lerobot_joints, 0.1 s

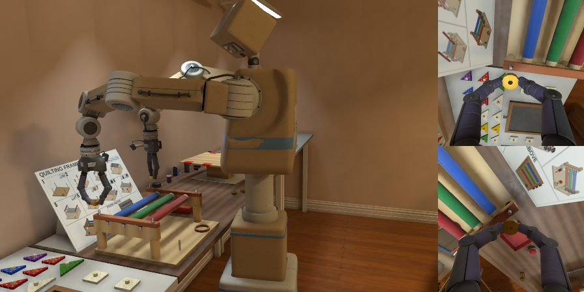R joints 109 -5 -129 74 -55 28 -140, 443 -93 183, 0 0 -100, 66 -75 0, 22, tips 0 -21 145, 0 18 146. L joints 98 13 -114 58 -75 18 137, 497 232 183, 0 0 -100, -100 -2 0, 22, tips 0 19 145, 0 -20 146. Torso joints 584. Base. Camera -154 1195 548, 24 -95 -18, -97 -24 -3
{"right_j1.pos": 108.6, "right_j2.pos": -4.6, "right_j3.pos": -129.3, "right_j4.pos": 73.9, "right_j5.pos": -54.7, "right_j6.pos": 27.9, "right_j7.pos": -140.0, "right_grip.pos": 18, "right_thumb_x.pos": 0.0, "right_thumb_y.pos": -20.6, "right_thumb_z.pos": 144.9, "right_index_x.pos": 0.0, "right_index_y.pos": 18.2, "right_index_z.pos": 145.7, "left_j1.pos": 98.5, "left_j2.pos": 13.2, "left_j3.pos": -113.8, "left_j4.pos": 57.6, "left_j5.pos": -75.0, "left_j6.pos": 18.2, "left_j7.pos": 136.5, "left_grip.pos": 17, "left_thumb_x.pos": 0.0, "left_thumb_y.pos": 18.6, "left_thumb_z.pos": 145.3, "left_index_x.pos": 0.0, "left_index_y.pos": -19.8, "left_index_z.pos": 146.3, "t1.pos": 584.4, "forward.pos": 0.0, "left.pos": 0.0, "turn_left.pos": 0.0}

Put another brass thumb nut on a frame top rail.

{"right_j1.pos": 107.4, "right_j2.pos": -4.2, "right_j3.pos": -129.3, "right_j4.pos": 74.7, "right_j5.pos": -53.8, "right_j6.pos": 26.3, "right_j7.pos": -139.9, "right_grip.pos": 6, "right_thumb_x.pos": 0.0, "right_thumb_y.pos": 0.3, "right_thumb_z.pos": 136.0, "right_index_x.pos": 0.0, "right_index_y.pos": -10.0, "right_index_z.pos": 132.6, "left_j1.pos": 97.2, "left_j2.pos": 13.4, "left_j3.pos": -113.9, "left_j4.pos": 57.4, "left_j5.pos": -74.0, "left_j6.pos": 17.4, "left_j7.pos": 136.4, "left_grip.pos": 6, "left_thumb_x.pos": 0.0, "left_thumb_y.pos": -1.2, "left_thumb_z.pos": 136.5, "left_index_x.pos": 0.0, "left_index_y.pos": 11.3, "left_index_z.pos": 131.7, "t1.pos": 584.3, "forward.pos": 0.0, "left.pos": 0.2, "turn_left.pos": 0.0}
